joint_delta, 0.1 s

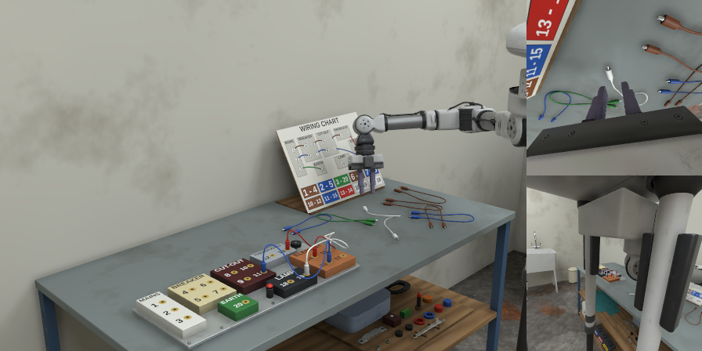R joints 41 82 -92 89 102 -89 83, 736 89 67, -28 21 -94, -58 -82 -1, 26. Torso joints 669. Base. Camera -545 1742 772, 70 -65 -30, -68 -73 -2

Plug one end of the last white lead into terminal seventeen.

R500506509499507491501500 B500500500
